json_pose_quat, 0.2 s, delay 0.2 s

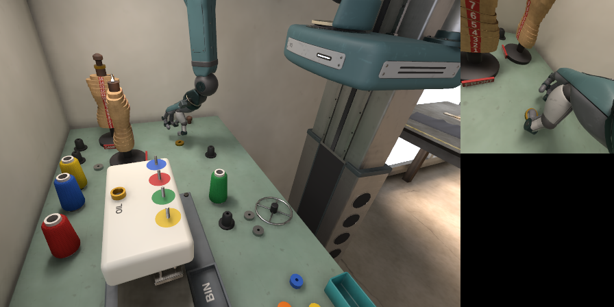R 425 -282 54, 15 11 -98, 58 -81 0, 28, tips 15 16 109, 16 76 107, 6 43 73. Base. Camera 465 510 478, -27 -79 -54, -96 28 7
{"arm": {"position": [0.425, -0.282, 0.054], "rotation": [0.029, -0.948, -0.304, -0.087], "gripper": 0.028, "thumb": [0.015, 0.016, 0.109], "index": [0.016, 0.076, 0.107], "middle": [0.006, 0.043, 0.073]}, "base": [0.000, 0.000, 0.000]}

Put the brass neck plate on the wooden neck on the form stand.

{"arm": {"position": [0.405, -0.288, 0.016], "rotation": [0.025, -0.952, -0.293, -0.084], "thumb": [0.016, 0.017, 0.106], "index": [0.016, 0.077, 0.107], "middle": [0.006, 0.043, 0.074]}}
